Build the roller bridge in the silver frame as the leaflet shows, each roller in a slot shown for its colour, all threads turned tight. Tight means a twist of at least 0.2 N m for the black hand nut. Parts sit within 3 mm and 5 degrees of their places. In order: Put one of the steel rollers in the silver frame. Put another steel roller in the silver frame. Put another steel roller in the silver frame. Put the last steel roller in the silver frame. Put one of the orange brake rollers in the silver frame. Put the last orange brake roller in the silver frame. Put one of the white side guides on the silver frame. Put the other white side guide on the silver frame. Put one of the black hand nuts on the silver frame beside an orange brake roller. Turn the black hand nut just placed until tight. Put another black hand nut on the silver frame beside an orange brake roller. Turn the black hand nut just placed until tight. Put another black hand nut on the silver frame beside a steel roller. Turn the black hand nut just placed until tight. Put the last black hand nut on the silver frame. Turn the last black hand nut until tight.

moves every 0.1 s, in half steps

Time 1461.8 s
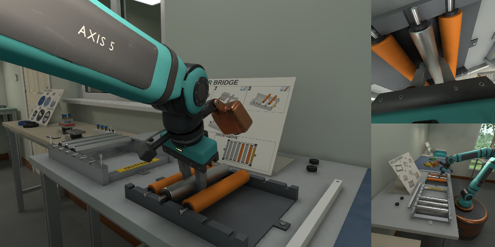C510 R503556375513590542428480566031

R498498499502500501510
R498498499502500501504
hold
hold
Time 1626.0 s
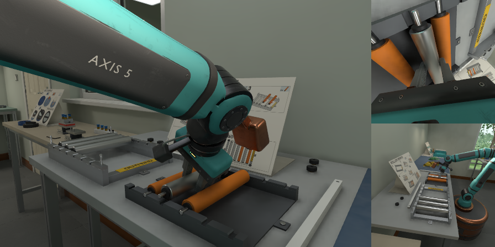C510 R501555375486581557437448558031

hold
hold
hold
hold
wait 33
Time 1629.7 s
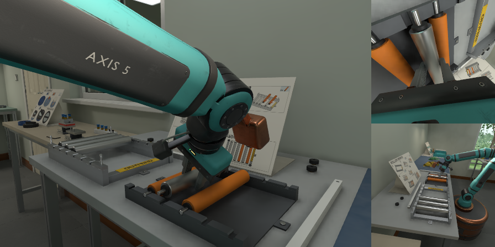C510 R501554375486580558438447558031

hold
hold
hold
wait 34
R499474498
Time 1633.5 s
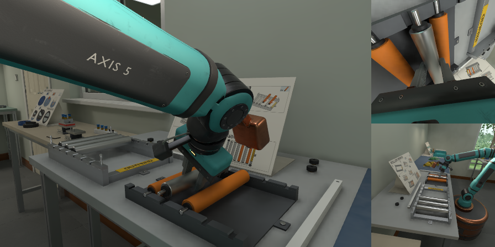C510 R501554375486580558438447558031

R496454501
R485436510501500498500
R468436525499500498500
R448444546495498495500
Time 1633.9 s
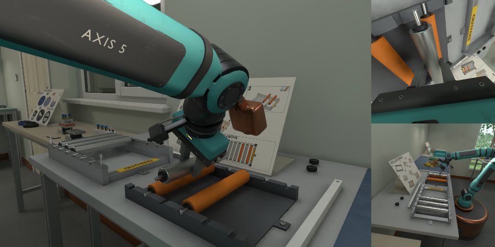C510 R499546376486581557437448558031

R429458562493498494500
R415466574492498492500
R410470579492500492500
R406470580490500491500
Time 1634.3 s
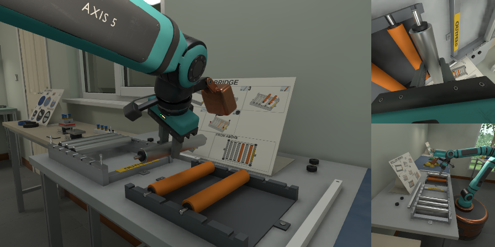C510 R486540388490584553435455561031

R405472582490500491500
R402476585486498490500
R400482587483498487500
R399490588478498482500
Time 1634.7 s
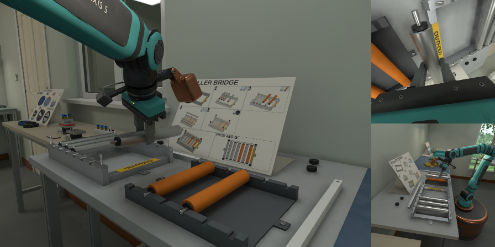C510 R470536403496589545432464564031

R399496588475498479500
R402502587473498476500
R405506584472498474500
R416516570473498476500
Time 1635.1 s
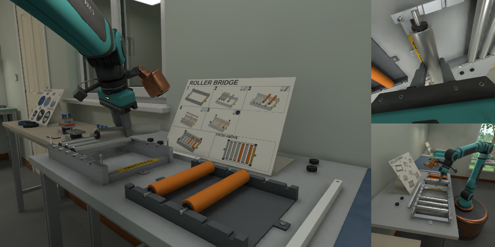C510 R453536418509595531428485567031

R435530555479498480500
R458540534485500488500
R476544518
R490534506
